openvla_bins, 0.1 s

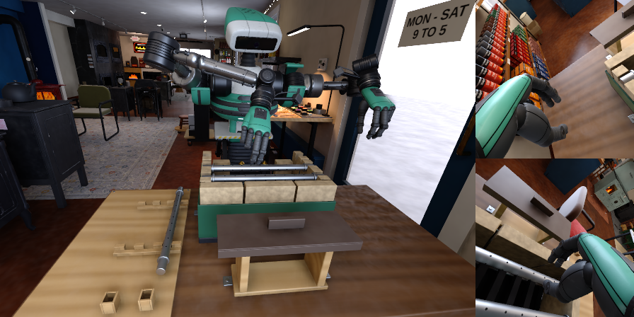R 51 -6 623, -19 90 40, -7 39 -92, 29, tips 15 25 124, 24 69 126, 7 69 125, -10 41 62, -21 40 56. L 404 -83 686, -5 92 38, -15 -39 91, 38, tips 15 -20 124, 24 -73 125, 7 -73 125, -10 -40 66, -22 -39 60. Base. Camera 455, 4 -92 -38

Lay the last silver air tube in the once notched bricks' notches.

118 129 127 128 142 131 78 128 128 128 128 128 128 128 128 128 128 128 129 128 128 128 128 128 128 128 128 128 101 128 128 128 128 128 128 128 128 128 128 128 128 128 128 128 128 128 128
